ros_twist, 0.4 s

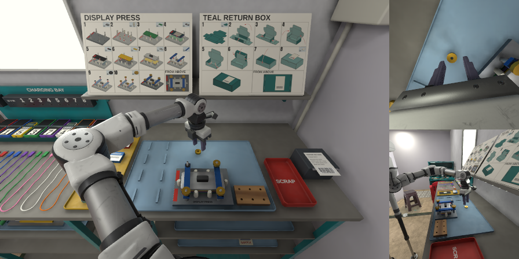R 776 -20 63, 7 -8 -99, -72 -70 1, 42. Base. Head 0 38. Camera 256 0 562, 79 0 -62, 0 -100 0

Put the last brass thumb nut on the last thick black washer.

twist: {linear: {x: 0.009, y: 0.000, z: -0.027}, angular: {x: 0.00, y: -0.02, z: 0.00}}
gripper: {position: 0.042}
cmd_vel: {linear: {x: 0.000, y: 0.000}, angular: {z: 0.000}}
head: {pan: 0.00, tilt: 0.00}
